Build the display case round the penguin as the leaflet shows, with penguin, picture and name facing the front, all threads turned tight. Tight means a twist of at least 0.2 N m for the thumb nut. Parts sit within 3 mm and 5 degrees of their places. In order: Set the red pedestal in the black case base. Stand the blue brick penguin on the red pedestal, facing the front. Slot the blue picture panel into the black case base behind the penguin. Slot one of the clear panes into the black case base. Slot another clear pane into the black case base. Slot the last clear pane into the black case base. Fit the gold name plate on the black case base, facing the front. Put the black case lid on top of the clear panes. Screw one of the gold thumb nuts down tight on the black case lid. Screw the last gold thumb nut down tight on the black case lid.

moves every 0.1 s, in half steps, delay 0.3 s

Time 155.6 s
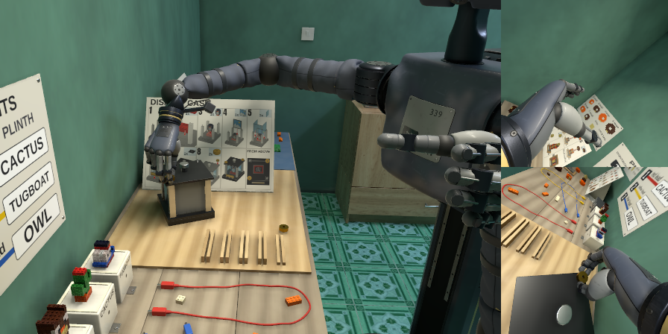C524 R449615494500600501465501406018t513531623i523565625m507564624r490540563l479539557e516555564 L537532334402486488485522597096t515512623i521394624m504394625r487393622l472396602e603623369

R501498497498570501500t503511497m500495498r500500497l500500498
R502498499501570502500
R501498497501578502500i499494498m500495498r500501497l500500498
R501498497501586502500
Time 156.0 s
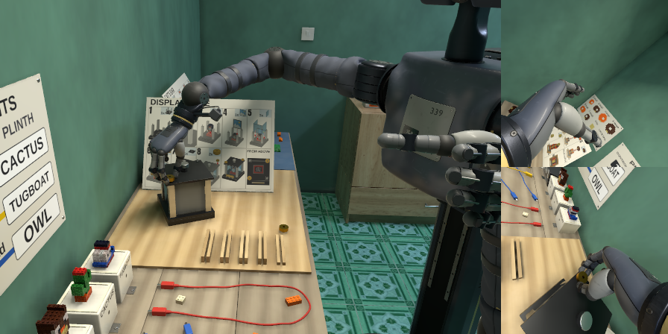C524 R449615493500600500422500438018t514531624i523564625m506563625r490540560l479540554e519552568 L537532334402486488485522597096t515512623i521394624m504394625r487393622l472396602e604623370

R499498498500596500500
R499498498500604500500r499501499l500501499
R499498498501606502500
R499498498503606501500
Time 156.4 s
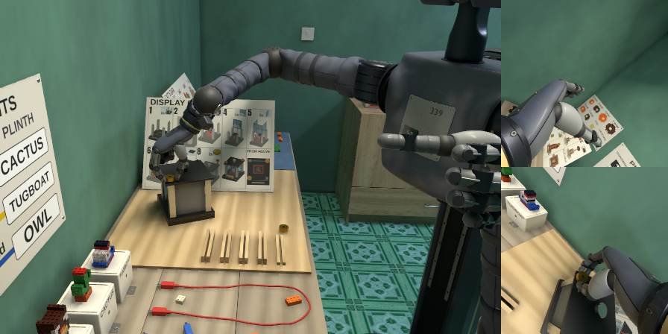C524 R449615493500600500400500495018t514531624i523564625m507563625r491541557l479540552e515551563 L537532334402486488485521597096t515512623i521394624m504394625r487393622l472396602e604623370

R500498500503606501500r500502499l500501499e455496410
R500498500503606501500 Le498502496
R500498500502602499500e469504414
R500498500502592499500t502509498i500495499m500496499 Le495502496
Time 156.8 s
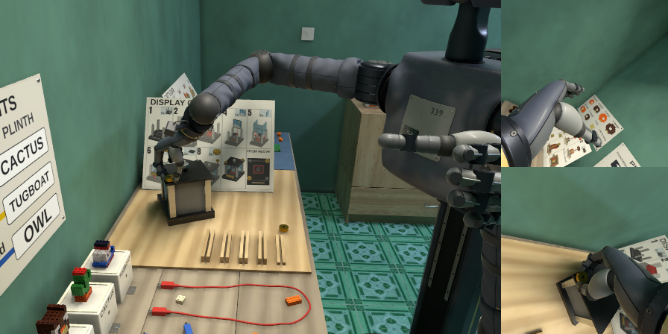C524 R449615493500600499425500567018t514531624i523564625m507563625r490542556l478541551e506552547 L537532334402486488485521597096t515512623i521394624m504394625r487393622l472396602e604622370

R500498500502562499500t501504499i500498499m500499499e487502448
R501498502500532500500t500499500i500501500m500501500r500499500
R501498502500512500500t500498500i499502500m500502500
Rt500497500i500504500m500503500
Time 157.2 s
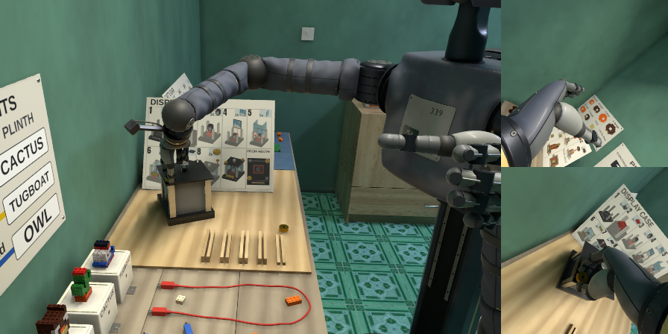C524 R449615493500600500479500598018t514530624i524564625m507563625r490543556l478542551e501554532 L537533334402486488485521597096t515512623i521394624m504394625r487393622l472396602e603623369

Rt501497500i500504500m500504500
Ri500502500
R500500500500498500500t501498500i500501500m500503500r500498502l500499501
R500500500500488500500t500498500i500501500r500499506l501498505
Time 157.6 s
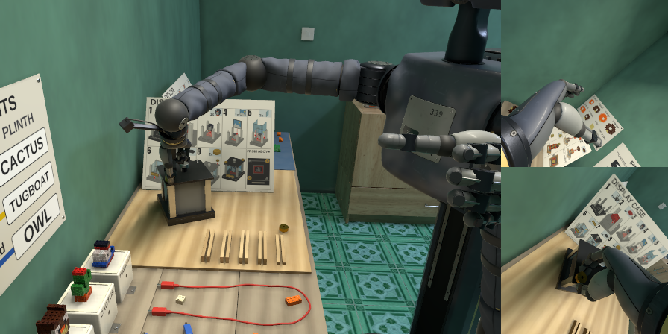C524 R449614493500600500485500599025t514527624i523568625m507567625r490542556l478542551e501553531 L537532334402486488485521597096t515512623i521394624m504394625r487393622l472396602e603623369

R498500501502472499500t500498500r500499505l500498504e503490514
R498500501502440499500l501498506
R500498500499410498500r500500502
R501498502499396498500r500500502l501500504e530482584
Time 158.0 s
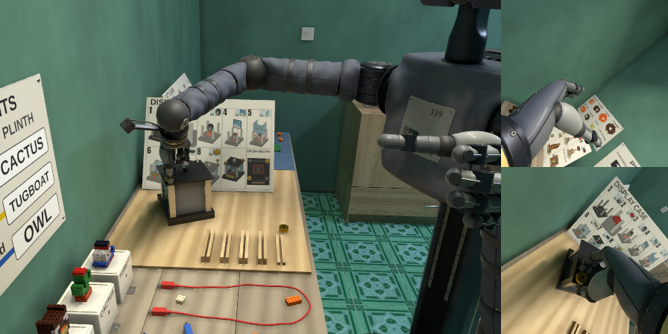C524 R449615493500600501475499597030t514525624i523569625m507569625r490541561l479540554e501553533 L537532334402486488485521597096t515512623i521394624m504394625r487393622l472396602e603623369

R501500502498392501500r500500502l500500502
R502500499498392501500t501500500r500500502
R502500499499392498500r500500502e549500585
R500498500499394498500r500500502 Le501500502
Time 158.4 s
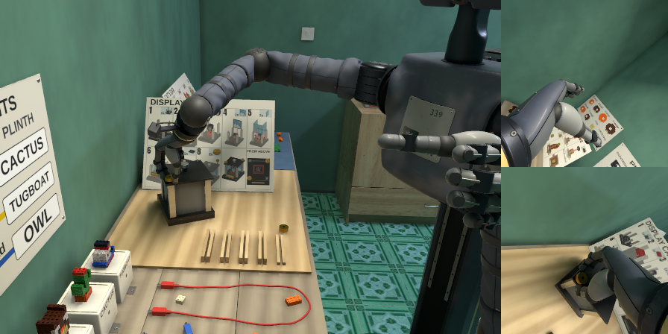C524 R449615493500600501417500556031t514524624i523569625m507569625r490541563l479539559e507550549 L537532334402486488485522597096t515512623i521394624m504394625r487393622l472396602e603623369

R500498500498398501500
R500498500496406502500r500500501
R499500503497416499500
R496498502497422499500
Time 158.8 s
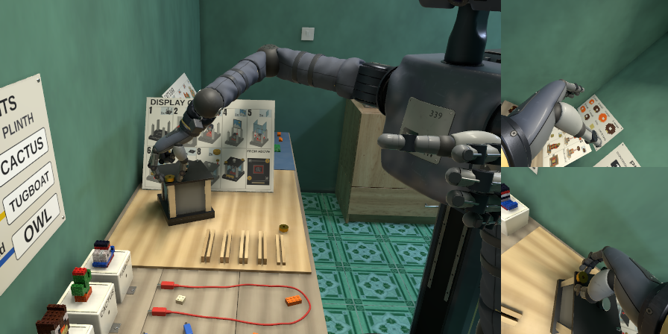C524 R449614493501600501402501481031t515524624i523569625m507569625r490540565l479539559e516549564 L537532334402486488485522597096t515512623i521394624m504394625r487393622l472396602e603623369

R497500499497426499500
R498500501498430501500
R500498500498430501500
R500498500500426500500e480532477 Le502500499
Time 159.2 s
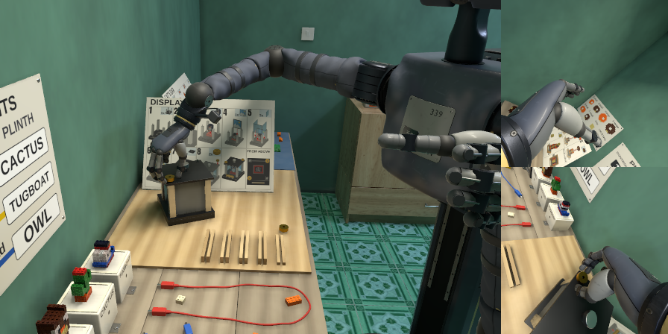C524 R449615493501600501429501430031t515524624i523569625m507569625r490540566l479539559e519551567 L537532334402486488485521597096t515512623i521394624m504394625r487393622l472396602e603623369

R500500500500414500500
R500502500500404500500
R499500498500402500500
R499500498499412498500t500504500i500496500m500496500
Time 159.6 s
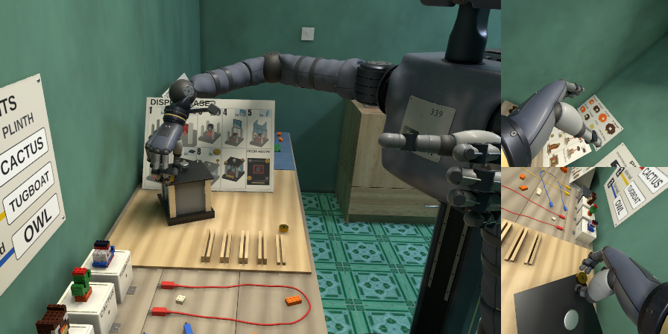C524 R449615494500600501477501403031t515524624i523569625m507569625r490540566l479539559e515557562 L538532334402486488485521597096t515512623i521394624m504394625r487393622l472396602e604623369

R502500499500442500500
Rt500504500
R501498502503516501500t500504500i500496500m500496500
R499498503502550499500t500502499i500501500m499500500
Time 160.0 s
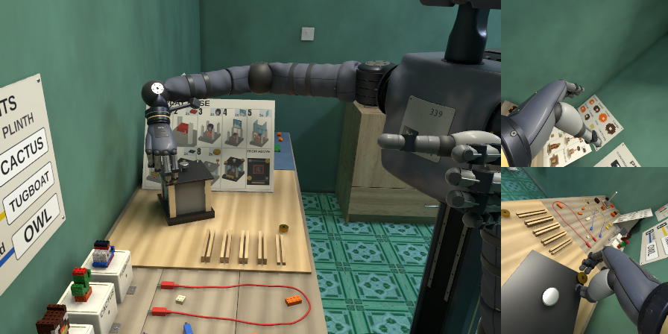C524 R449615493500600499536499407025t515526624i523567625m507567625r490540566l479539559e507560548 L537533334402486488485521597096t515512623i521394624m504394625r487393622l472396602e604623369

R499500503502578499500t501506498i500499499m499499499r500500498l500500499
R500500500500594500500t501510498i500497499m500497499r500500497l501500497e547484577
R502500499499596503500t501510498m500496499
R504498498499590503500t501510498i499496499r500500497l501501497
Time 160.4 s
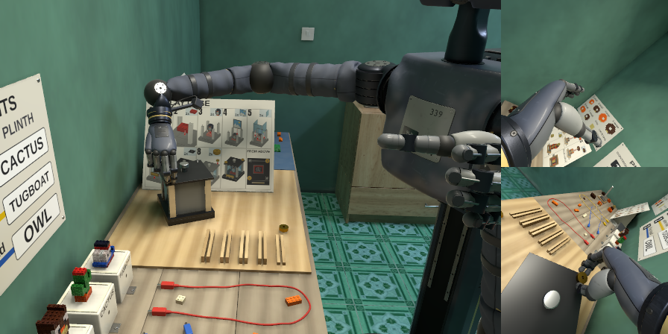C524 R448615494500600501506501400021t515529624i523565625m506565624r490540565l479539559e511560556 L537532334402486488485521597096t515512623i521394624m504394625r487393622l472396602e604623369

R501498497498580501500t502510497i499494499m500494498r500500497l501501497
R501500497498574501500
R499500498500574500500t503511497r500500497l500500498
R500498500500574500500i499496499l500500498
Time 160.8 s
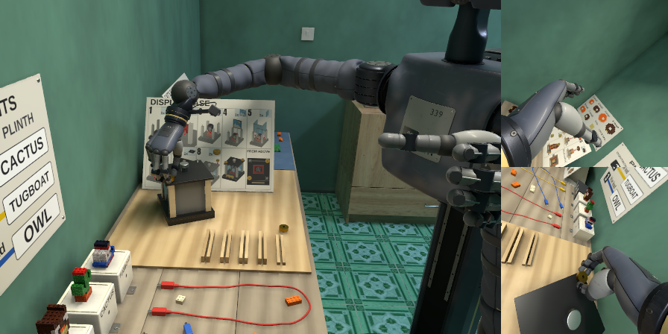C524 R449615494500600501444501417019t514530624i523564625m506565625r490540561l479540555e519556567 L537532334402486488485521597096t515512623i521394624m504394625r487393622l472396602e603623369

R502500499500580500500r500501497e491488487
R499500498501586502500
R499498498503596501500r499501498l500501499
R499500498503602501500
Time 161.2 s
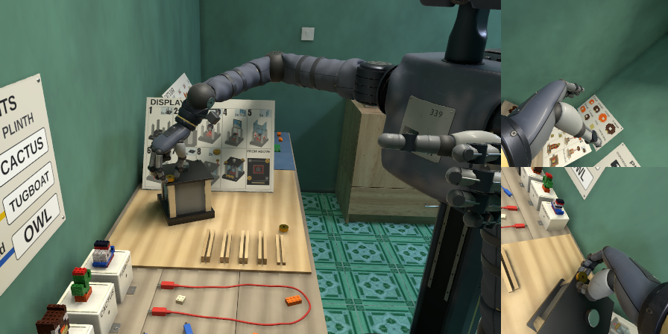C524 R449615493501600500409501460018t514531624i524564625m507564625r491540558l479540553e519554567 L537532334402486488485521597096t515512623i521394624m504394625r487393622l472396602e603623369

R497500499503606501500e452500428
R498498501502608499500t503511497r500501499l500501499
R498498501502608499500e454502411
R498500501503608501500
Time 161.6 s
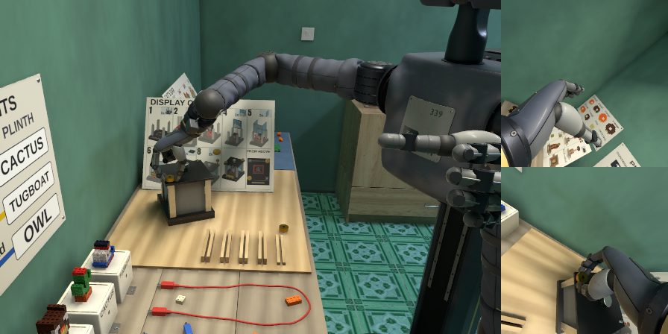C524 R449615493500600500405500531019t514530624i523563625m507564625r490541557l479541552e511554557 L537532334402486488485521597096t515512623i521394624m504394625r487393622l472396602e604623369

R500498500504602500500
R501500502504594498500t505510498i500497499r500501500e475498420
R501500502501566497500t503504499i500499499m500498499e483484443
R501498502500534500500t501499500i499500500m500502500r500499500e493480467
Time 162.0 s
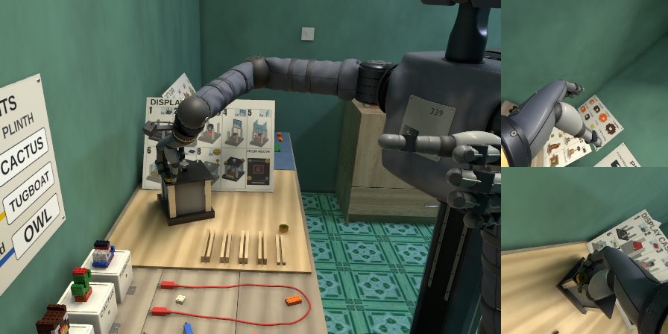C524 R449615493499600500453500588018t512530623i524563625m507564625r490542556l478542551e503556539 L537532334402486488485521597096t515512623i521394624m504394625r487393622l472396602e604623370

R501498502500496500500t502498500i499501500m500503500r500499500
R498498501502462499500t502497500i500503500m500504500e507482526
R498500501502434499500t501497500i500503500m500504501 Le496502497
R501500502499412498500e522486570
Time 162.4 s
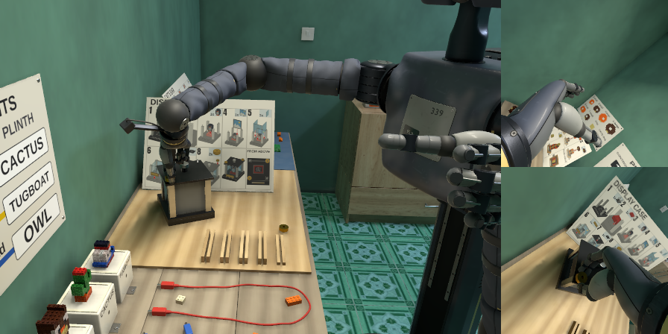C524 R449614493499600500479500598021t512529624i523564625m507565624r490542556l478542551e501553532 L537532334402486488485521597096t515512623i521394624m504394625r487393622l472396602e604623370

R503500501499406498500t501498500i500502500r500500501l500499501
R501498502500412500500i500502500m500501500r500498503
R503500501500438500500t502498501r500499506l500498505
R500500500500468500500i500502501r500499504l501499504
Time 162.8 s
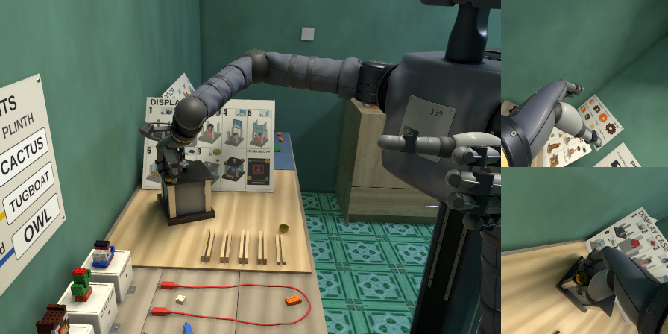C524 R449614493500600500428500570027t513526624i523567625m507569625r490542556l478541551e505550545 L537532334402486488485521597096t515512623i521394624m504394625r487393622l472396602e604623370

R499500498498488501500r500500503l501498504
Rr500500502l501500504
R500500500500500500500r500500502l500500504
R501500502r500500502
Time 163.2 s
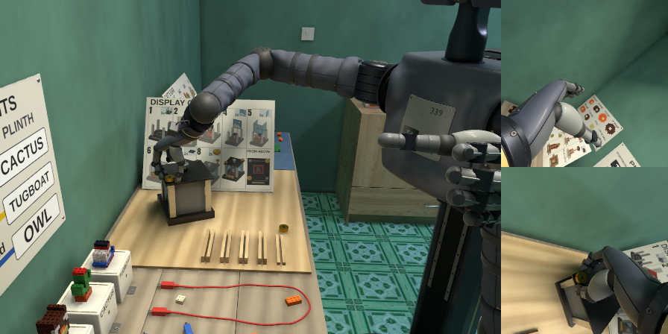C524 R449614493500600501411500545031t515524624i523570626m507569625r490540562l479539556e509550552 L537532334402486488485521597096t515512623i521394624m504394625r487393622l472396602e604623370

Rr500500502
Rr500500502
Rt500508500i500492500m500494500
R501502502500502500500t500505499i500495499m500497500
R501504502497504499500t501509498i500494499m500496499r500500499l500500499
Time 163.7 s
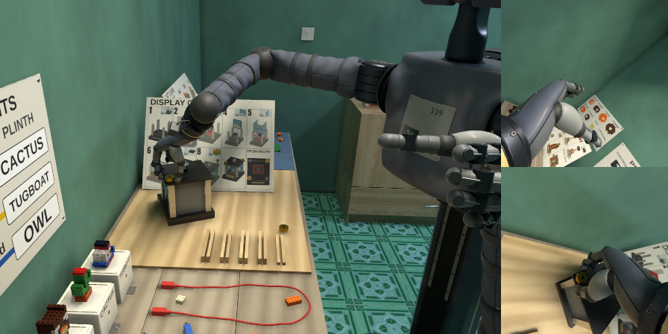C524 R449614493500600501410500545031t515524625i523570626m507569625r490540565l478539560e509550552 L537532334402486488485521597096t515512623i521394624m504394625r487393622l472396602e604623370

Rt500500499i500494500m500496500r500500501l501500500
R500500500500502500500t500498500i500501500
R500500500500504500500i500501500m500496501
Rt500501500i500496499m500499500
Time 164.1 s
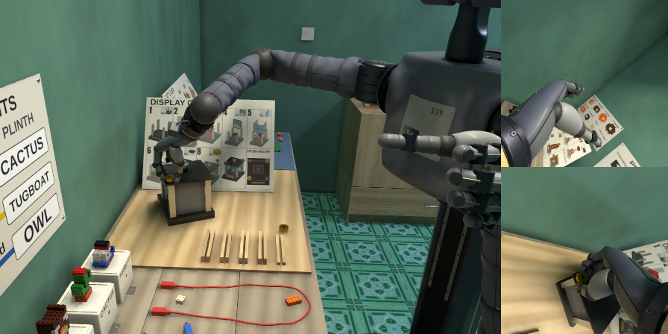C524 R449615493500600499411500546020t515529624i524564626m507564625r490540565l479539559e509550553 L537532334402486488485521597096t515512623i521394624m504394625r487393622l472396602e604623370

R500500500500502500500t501511498i499491498m499496498r500500498l500500498
R502502499500508500500t502519495i498487497m499492496r500500497
R502500499500520500500t502517495i498489497l500500497
R502500499500530500500r500500497
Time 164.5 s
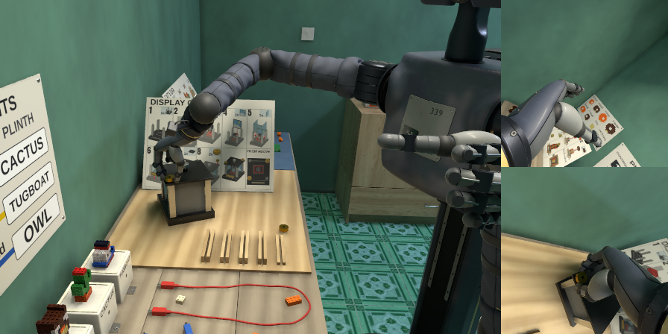C524 R449615494500600500412500548019t515528624i524563626m506562625r490540566l479539559e509550552 L537532334402486488485521597096t515512623i521394624m504394625r487393622l472396602e604623370

R500500500502534499500t504518494i498488496m500492496r500500497l501500497
R500500500502536499500t506520494i498487496m500490496
R502500499500536500500t507521493r500500497l500501498
R503500501500536500500t508522493l500500498e489500472
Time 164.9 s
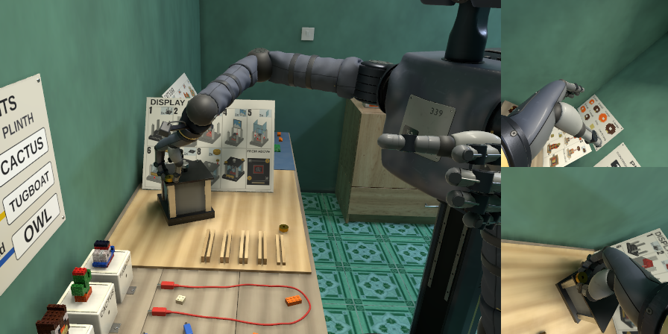C524 R449615493500600500423500564017t512530624i524561626m506562625r491540562l479539556e506551548 L537532334402486488485521597096t515512623i521394624m504394625r487393622l472396602e604623370

R503500501500534500500m499489495r499500497l500500498
R503500501500534500500
R501500502499536498500t509521493r500501498l500501498
R501500502501536497500
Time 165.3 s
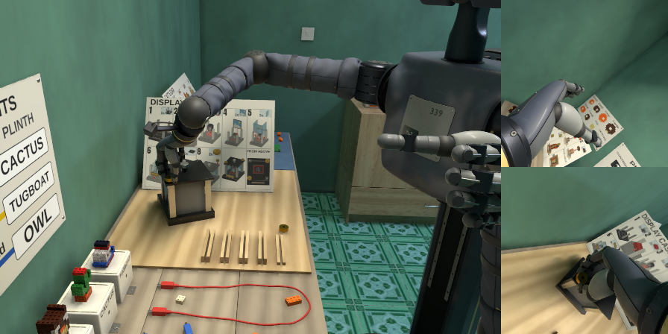C524 R449615493499600500442500581016t511530624i525560626m507563625r491540559l479540553e504551541 L537532334402486488485521597096t515512623i521394624m504394625r487393622l472396602e604623369

R504500503502536499500
R504500503500536500500t510521493i496489496m499488495r499501499l500501499e493504474
R504500503500536500500
R504500503502532499500
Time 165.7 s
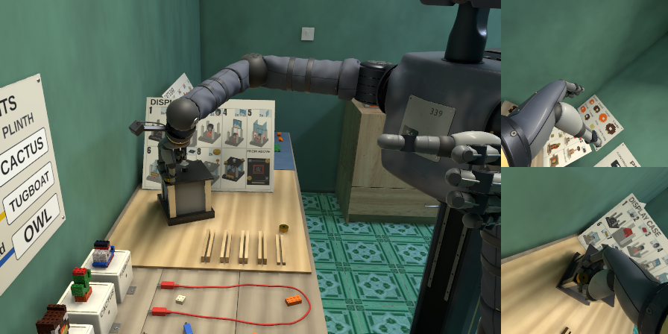C524 R448615493500600500464500593015t511531623i525559625m506563625r491541557l479541551e502553535 L537532334402486488485521597096t515512623i521394624m504394625r487393622l472396602e604623369

Rr500502499
R505500502499506498500
hold
hold
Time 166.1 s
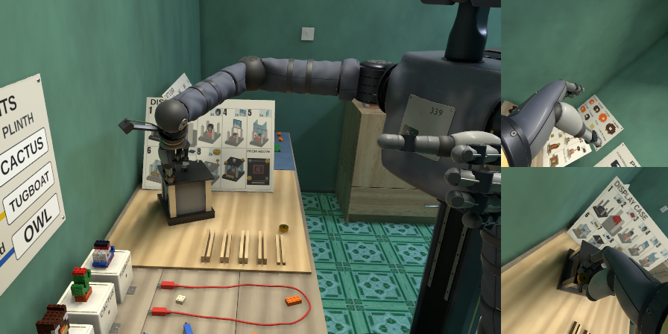C524 R448615493500600500484500599016t513530624i524559625m505563625r490542556l478541551e501554531 L537533334402486488485521597096t515512623i521394624m504394625r487393622l472396602e604623370

R503498501500500500500
Rt510521492
hold
R503498501
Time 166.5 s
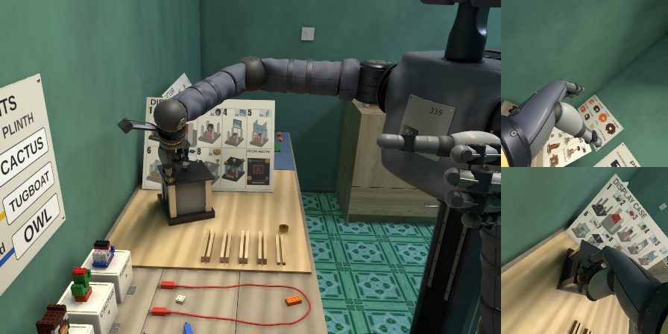C524 R448615493500600500484500599016t513530624i524559625m505563625r490543556l478541551e501554531 L537533334402486488485521597096t515512623i521394624m504394625r487393622l472396602e604623370

R503498501500500500500
hold
hold
hold
Rt508517495i498491496m500491496
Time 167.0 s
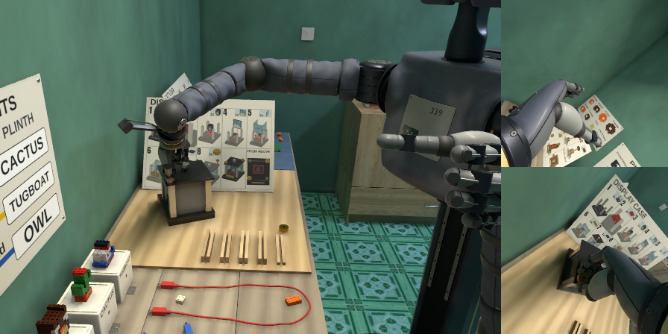C524 R448615493500600500484500599017t513529624i524560625m505563625r490543556l478541551e501554531 L537532334402486488485521597096t515512623i521394624m504394625r487393622l472396602e604623370

Rt503507499i499496499m500496499
Rt500499500i500501500m500501500
Rt500498500i500502500m500502500
Rt501497500i500503500m500503500
Rt501496500i499504500m500504500
Rt501495500i500509500m500505500r500499502l501498502
Rt501497500i499509499m501503500r500498506l500498505
Ri500505500m501502500r500499504l500499504
Ri499500500r500499507l500501504
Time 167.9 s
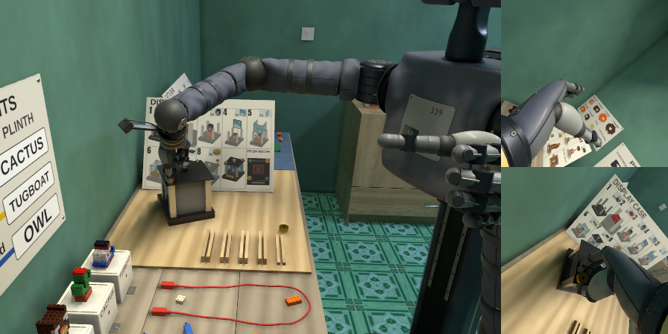C524 R449615493500600500484500599025t514526624i524564626m505567625r490543556l478541551e501554531 L537532334402486488485521597096t515512623i521394624m504394625r487393622l472396602e604623370

Rl501500504
Ri500499500r500499505l501499504
Rt501500501r500500502
hold
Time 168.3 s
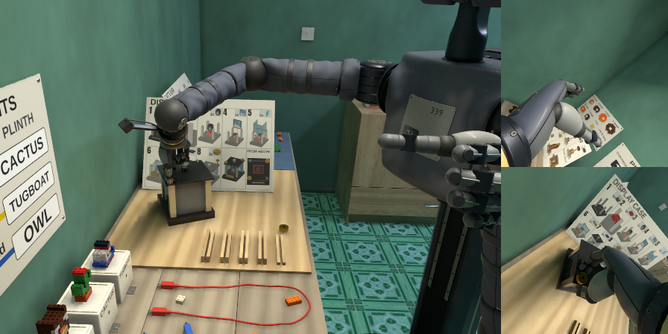C524 R449615493500600500484500599032t514523624i524571626m506570625r490541563l478540556e501554531 L537532334402486488485521597096t515512623i521394624m504394625r487393622l472396602e604623370

hold
R501500502500488500500
R502502504500472500500
R504502503500452500500
R502500504500436500500
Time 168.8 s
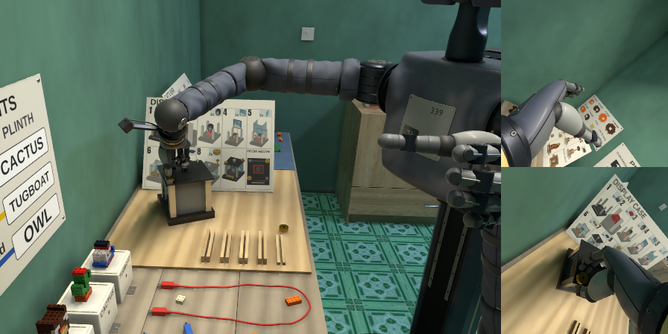C524 R449615493500600500483500599032t515523625i524570625m506570625r490540566l479539559e501554532 L537532334402486488485521597096t515512623i521394624m504394625r487393622l472396602e604623370

R501500502500428500500
R500500500500428500500e522484556
R500500500500432500500
R500500500500440500500
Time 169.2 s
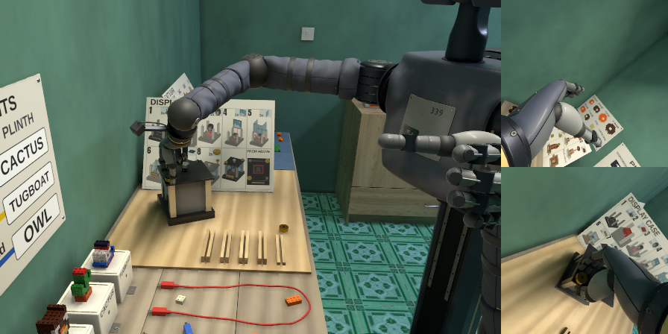C524 R449615494500600500447500585032t515523625i524570625m506570625r490540566l479539559e504553542 L537532334402486488485521597096t515512623i521394624m504394625r487393622l472396602e604623370

R500500500500458500500
R500500500497478499500
R502500499497490499500
R500500500500498500500
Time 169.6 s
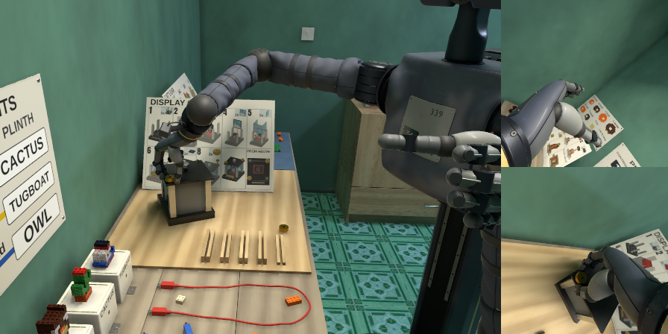C524 R449615494500600501414500551032t515523625i524570625m506570625r490540566l479539559e508551552 L537532334402486488485521597096t515512623i521394624m504394625r487393622l472396602e604623369

R500500500
hold
Rt500505500i500495500m500496500
R500500500t500512500i500488500m500488500
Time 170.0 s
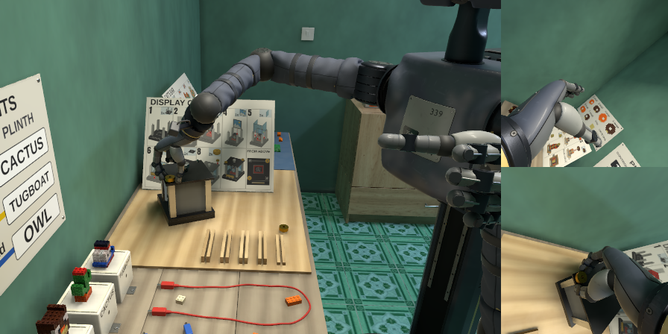C524 R449615494500600500411500545032t515523625i524570625m506570625r490540566l479539559e509551553 L537532334402486488485521597096t515512623i521394624m504394625r487393622l472396602e604623369

R501500497t500507498i500497499m500497499
R500500496498502501500t501515496i499494498m500494498r500500497l500501498
Rt502522492i498490496m500493496
R499500498500502500500t503522492i498488496m500491496r500500497l501500497
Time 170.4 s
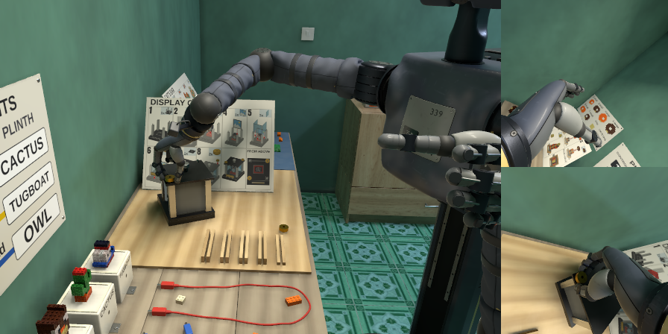C524 R449615494500600500411500545020t515529625i524564626m506563626r490540566l479539559e509551553 L537532334402486488485521597096t515512623i521394624m504394625r487393622l472396602e604623369

R498500501500504500500t503522492i498488496m500490496r500500497l501500498
Ri498487496r500500497l501500498
R498500501500506500500r500500497l500500498
R500498500500516500500t504522492r500500497l500500498
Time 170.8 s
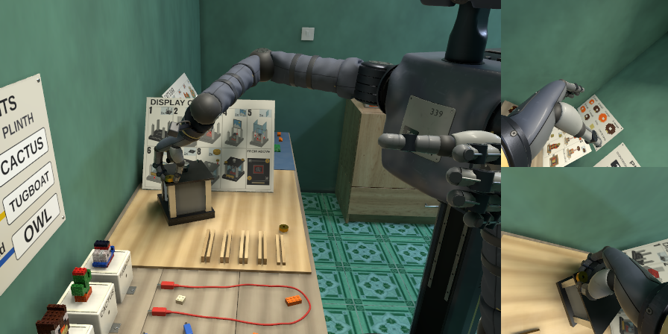C524 R449615493500600500412500547017t514531624i524564625m506563624r490540563l479540557e509551552 L537532334402486488485521597096t515512623i521394624m504394625r487393622l472396602e604623369

R500500500500528500500
R499500498500534500500t504519494i498490497m499493497r500501497l500501498
R500500500502536499500t505517495i498492498m499494498l500501498
R500500500502534499500t507519494i498491497m499492497e486494467
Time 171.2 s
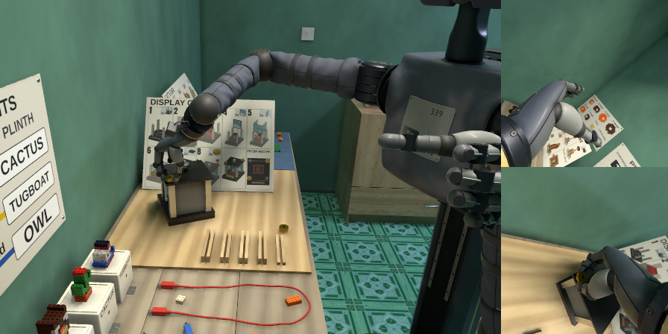C524 R449615493500600499416500554017t514531624i524563625m507562624r490540559l479540554e507552550 L537532334402486488485521597096t515512623i521394624m504394625r487393622l472396602e604623369

R500500500500534500500t508521493i498489497m500491497r499501499l500501499 Le505498504
R498500501500536500500t509522492m500490496l500501499
R500500500500536500500t510522492r499501499
R500500500500536500500t512523492r500502499
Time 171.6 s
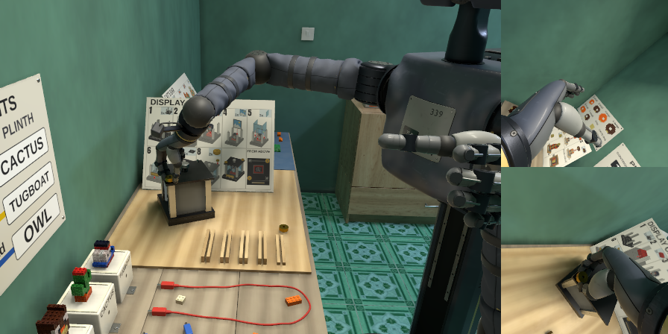C524 R449615493500600500433500574016t511532624i524563625m506563625r490541557l479541552e504551543 L537532334402486488485521597096t515512623i521394624m504394625r487393622l472396602e604623369

R500500500499536498500
R500500500499536498500t515523492
R500500500500536500500
R499500498500536500500
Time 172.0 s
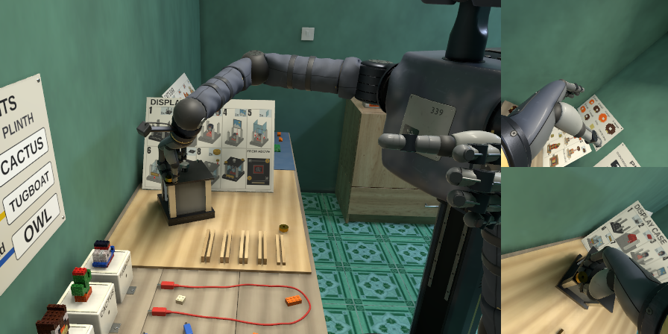C524 R449615493500600500454500589015t509532623i524562625m507563625r490543556l478542551e502552537 L537532334402486488485521597096t515512623i521394624m504394625r487393622l472396602e604623370

R497500499500534500500t517522492i497489496
R497500499499522498500t519522492e496496480 Le500502500
Ri496487495m499495498
Rt513522492i496483495m500497500
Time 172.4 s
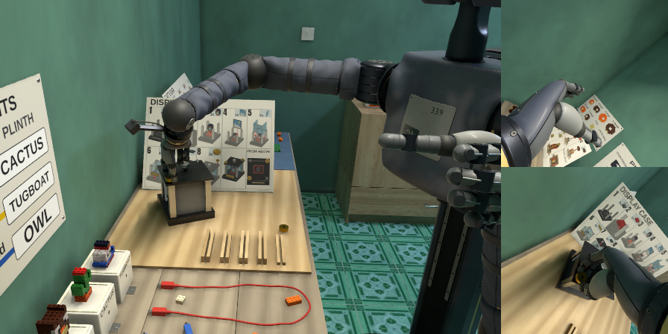C524 R449615493500600500478500598013t507533623i525562625m506561624r490543556l478542551e501554532 L537532334402486488485521597096t515512623i521394624m504394625r487393622l472396602e604622370

R496500502500500500500
Rt509516494i498487496
Rt503506499i500496499m500501500
Rt500499500i500501500m500503500
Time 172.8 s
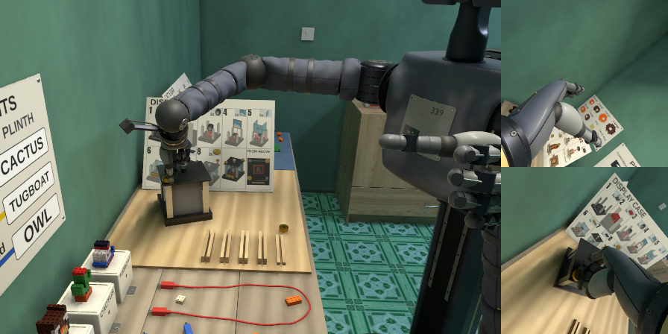C524 R449615493500600500484500599009t514535624i523564626m506553621r490543556l478542551e501553531 L538532334402486488485521597096t515512623i521394624m504394625r487393622l472396602e604623370

Rt500498500i500503500m500504500
Rt501497499i500504499m500505500
Rt502497499i500505499m500505500
Rt503492500i500506500m500510502r500498504l500498504
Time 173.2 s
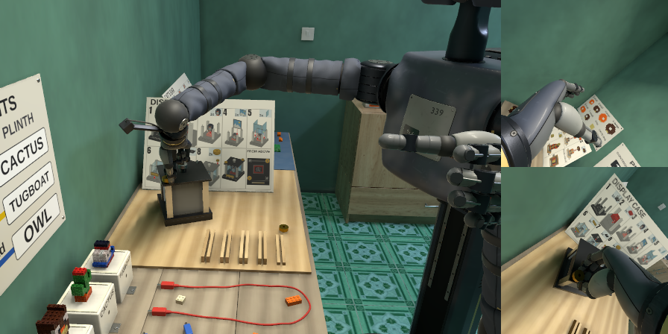C524 R449615493500600500484500599013t513532624i524565626m506554621r490543556l478542551e501553531 L537532334402486488485521597096t515512623i521394624m504394625r487393622l472396602e604623370

Rt503492500i500502500m500510503r500499503l500499503
Rt502494501m500509503r500498507l501498506
Rt500498501m500505502r500499504
Ri500499500m500503501r500500504l500500503
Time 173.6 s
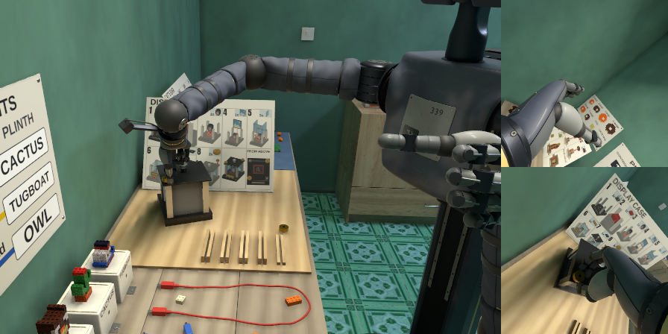C524 R449615493500600500484500599028t515525624i524571625m506564623r490542559l478540554e501553531 L537532334402486488485521597096t515512623i521394624m504394625r487393622l472396602e604623370

Rt499501500r500500502l500500502
Rr500500502l500500502
Rt500501500
Rr500500502
R500498500r500499501
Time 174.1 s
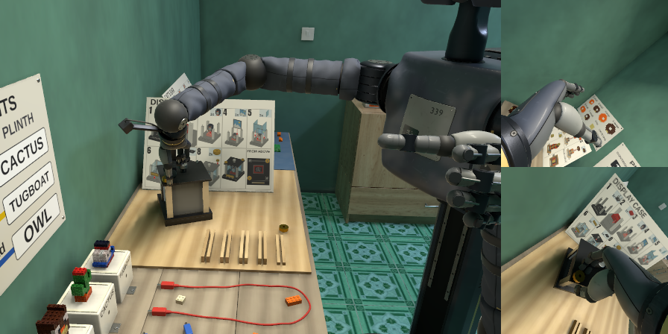C524 R449615493500600500484500599031t515523624i524570625m506569625r490541565l478539559e501553531 L537532334402486488485521597096t515512623i521394624m504394625r487393622l472396602e604623370

R500488500r500499501
R503476501500498500500t500497500i500503500m500503500e502476504
R513460499500484500500e506454515
R524452498500468500500e512454534
R535466497500452500500e517470552
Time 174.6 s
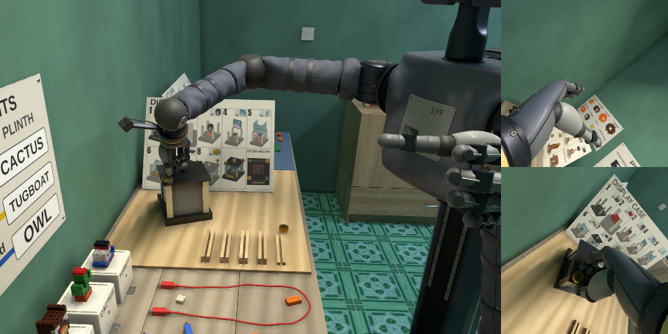C524 R449613493500600500484500599032t515524625i524570625m506570625r490540566l478539559e501551531 L537532334402486488485521597096t515512623i521394624m504394625r487393622l472396602e604623370

R542488497500442500500e520482557
R545506498500438500500e523490558
R544510497500436500500
R544512497500436500500
